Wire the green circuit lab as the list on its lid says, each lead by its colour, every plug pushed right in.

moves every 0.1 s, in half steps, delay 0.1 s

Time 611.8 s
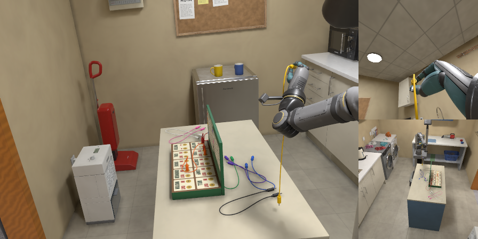C522 R588563488512489599555418484003t513529605i513550606m506538553e608561384

B500501498
B500502499
B500507500
B500515501
B500524500
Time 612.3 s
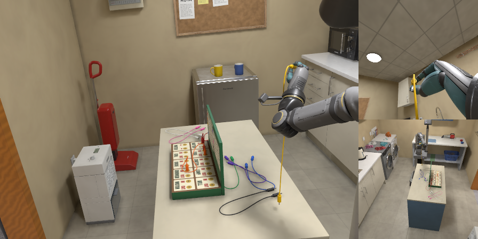C522 R587563488512489599555418484003t513529605i513550606m506538553e606561384

B500532500
B500539500
B500545501
B500551500
B500557500
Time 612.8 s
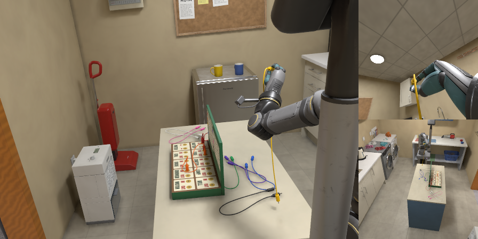C522 R568563487512489599555418484003t513529605i513550606m506538553e589561383

B500563500
B500567501
Rt500507498i501490497 B500570501
B500573501
B500575500
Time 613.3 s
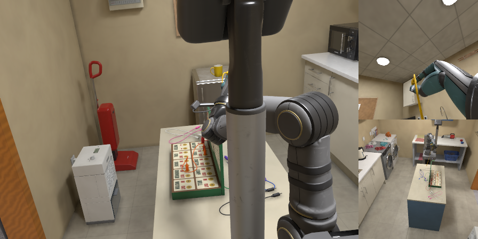C522 R535563486512489599555418484003t513529605i513549606m506538553e557561382

B500577500
B500577501
B500576501
B500574501
B500572500
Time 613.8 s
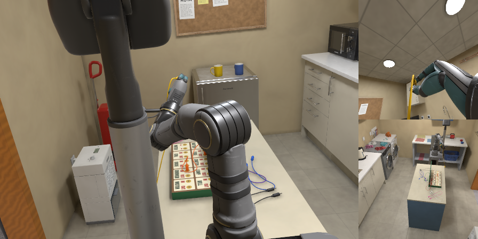C522 R499563484512489599555418484003t512528605i513549606m506538553e518561380

B500570500
B500566500
B500561501
B500555501
B500549501
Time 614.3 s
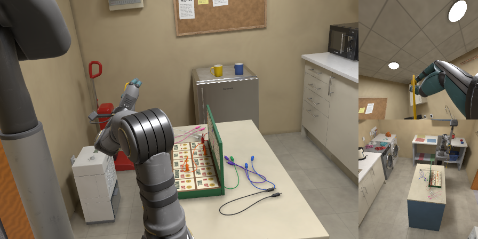C522 R461563482512489599555418484003t512528605i513549606m506538553e483561378

B500543500
B500536500
B500529500
B500521500
B500513500
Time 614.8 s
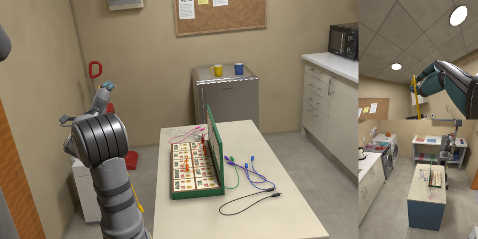C522 R442563481512489599555418484003t512528605i513549606m506538553e463561377

hold
B500503496
B500505490
B501510483
B502514476
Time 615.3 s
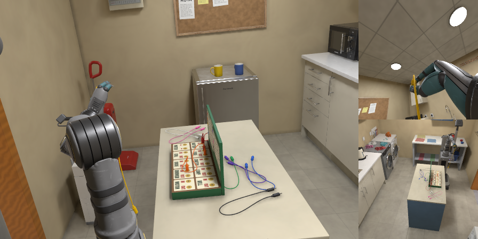C522 R441563481513489598555418483003t512528605i513549606m506538553e459561377

B503519468
B503523461
B504526455
B505530450
B506533444
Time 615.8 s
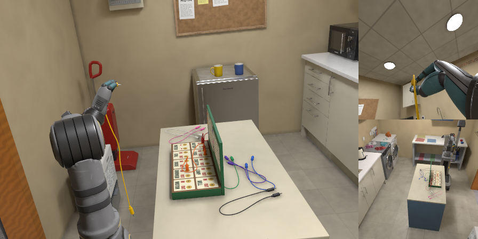C522 R446563485526489596553418476003t512528605i513549606m506538553e451561379

B506537438
B507539432
B507542428
B508544424
B508546420
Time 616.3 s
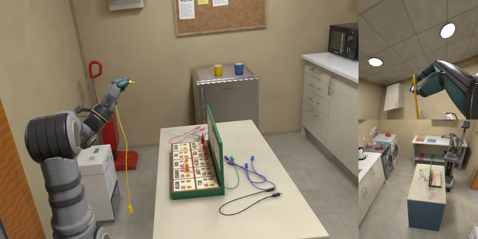C522 R456563489547489587546418465003t512528605i513549606m506538553e437561385

B509548417
B510550415
B510551413
B510552411
B510552410
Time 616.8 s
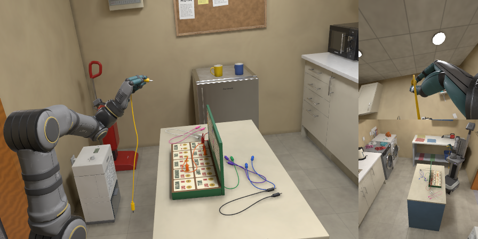C522 R471563491571489569533418453003t512528605i513549606m506538553e422561396

B510553410
B510552410
B510552411
Rt501509497 B510551412
B510550414
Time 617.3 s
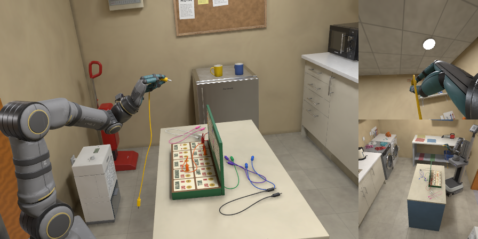C522 R486563487589489543516418445003t512528605i513549606m506538553e410561413

B510548417
B509546420
B508544424
B507542428
B507540433
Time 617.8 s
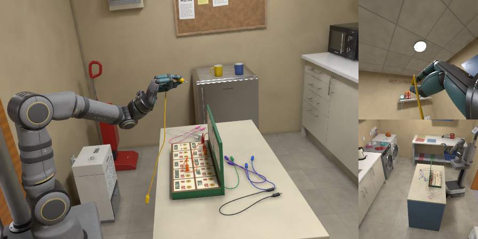C522 R498563481598489516500418442003t512528604i513549606m506538553e404561432

B506537437
B505533443
B505530449
B504526455
B504523461
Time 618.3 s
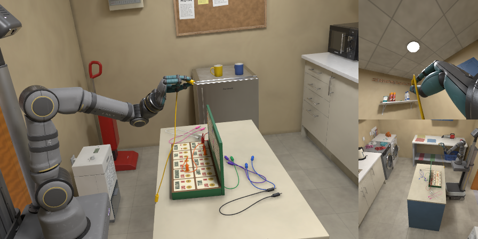C522 R505563474599489496488418444003t512528604i513549606m506538553e403561446

B503519468
B502515475
B501510482
B500506489
hold
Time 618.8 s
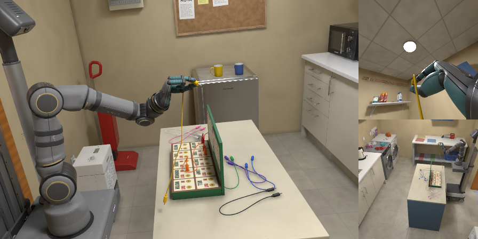C522 R508563471598489486483418445003t512528604i513549606m506538553e404561453

hold
hold
hold
hold
hold
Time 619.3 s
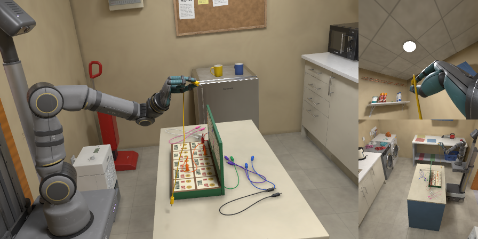C522 R508563470598489486483418445003t512528604i513549606m506538553e404561454

hold
hold
R504514503502498502500
R509532510503498507500
R516566523506494513500
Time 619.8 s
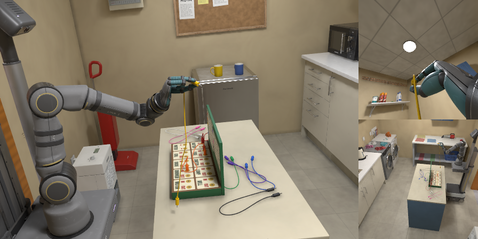C522 R508563470598489486483418445003t512528604i513549606m506538553e404561454

R524596537511490520500
R532622548513486529500
R535638555518482536500
R534642561519480542500
R529642566523478545500t502509498i502490497
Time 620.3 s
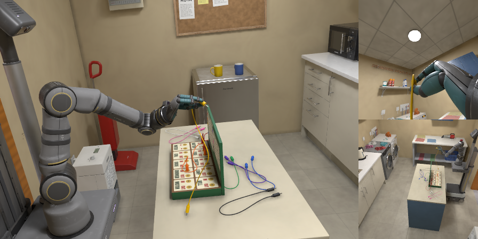C522 R513584479600505494500422438003t513528604i513549606m506538553e411562457

R518636574524476549500t502511497i502489496
R507630578526474551500t502512496i502487495
R489620585527472553500t502514495i502486494
R477612587527472555500t502516495i503485494
R466606590527472555500t502517494i503483493
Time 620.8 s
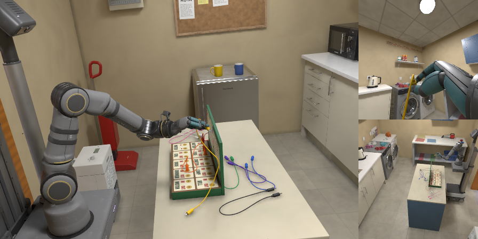C522 R515611494592536513534439429002t513528604i513548605m506538553e418565461

R462602591527474555500m500500499
R458602590525474553500
R458604592526474551500
R458610590524476549500
R458614590522476546500
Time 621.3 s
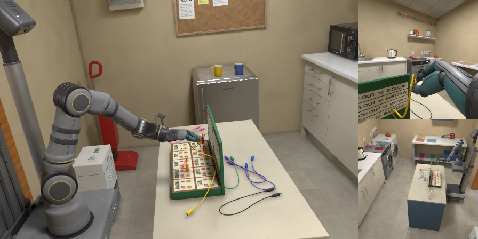C522 R507632513571561536563469429002t513528605i513548605m506538552e420565463

R458620590521478542500
R458620588520480538500
R465616571515486531500
R475604551510490522500
R485578528506494513500
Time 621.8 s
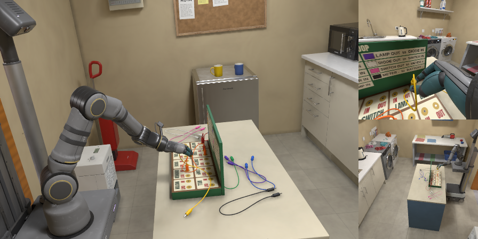C522 R499655530548570552577496436002t513528605i513548606m506538552e429571469

R494548513t501515495i502485494
R497524504t500510497i501490497
R500510498t500508498i501492498
R500504498i502491497m500500501
hold
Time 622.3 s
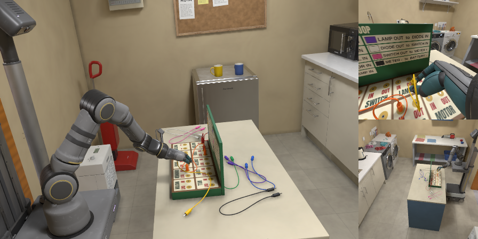C522 R498664533544571555578500437003t512528605i513549606m506538552e434575473

hold
hold
hold
R503520492
R504538489500498500500
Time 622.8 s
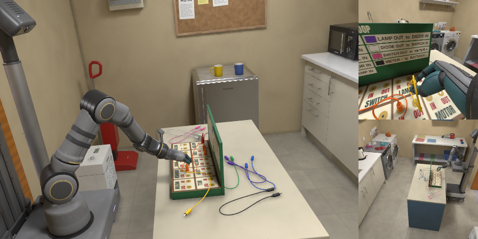C522 R498664533544571555578500437003t512528605i514548606m506538553e434576473

R504538489
R501524492
hold
hold
R500500498
